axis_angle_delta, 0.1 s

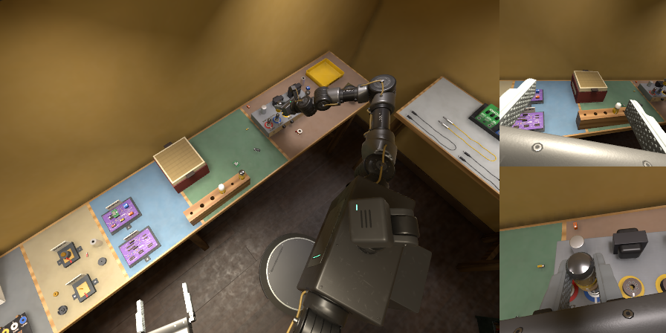R 547 -594 191, 73 -23 -64, -29 -96 0, 27. L 468 377 511, 73 -64 -25, -67 -75 -3, 110. Base. Camera 280 246 1279, 20 -37 -91, -88 -47 1

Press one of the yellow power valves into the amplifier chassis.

right position: -1.9 -4.4 -1.8; rotation: 0.00 0.00 -1.00 3.0; gripper: 0.1
left position: 0.0 0.0 0.0
base: 0.0 0.0 0.0
